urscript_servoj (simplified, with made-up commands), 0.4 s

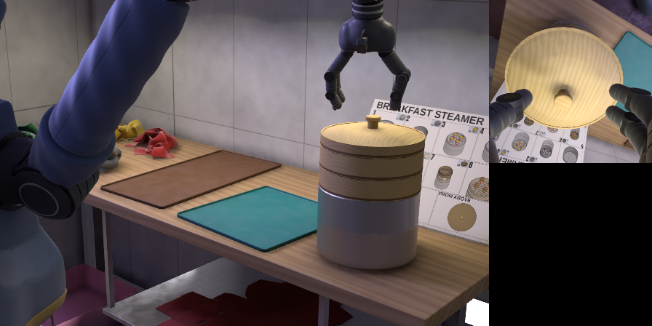R joints 24 143 -23 100 -73 50 0, 406 -773 1173, 22 1 -97, -2 100 1, 95, tips 0 -60 177, 15 58 179, -15 58 178. Torso joints 435. Base. Camera -1016 -1062 1455, 89 35 -28, 37 -93 0
servoj([0.4262, 2.4917, -0.4078, 1.7479, -1.2759, 0.8665, 0.0024])
rq_move(96)
set_thumb([0.000, -0.060, 0.177])
set_index([0.015, 0.058, 0.179])
set_middle([-0.015, 0.058, 0.178])
set_torso([0.435])
set_base([0.000, 0.000, 0.0000])

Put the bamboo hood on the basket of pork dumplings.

servoj([0.6636, 2.5499, -0.4787, 1.8846, -1.2903, 0.8805, 0.0078])
rq_move(0)
set_thumb([0.000, -0.092, 0.176])
set_index([0.015, 0.091, 0.178])
set_middle([-0.015, 0.085, 0.179])
set_base([0.000, 0.000, 0.0004])
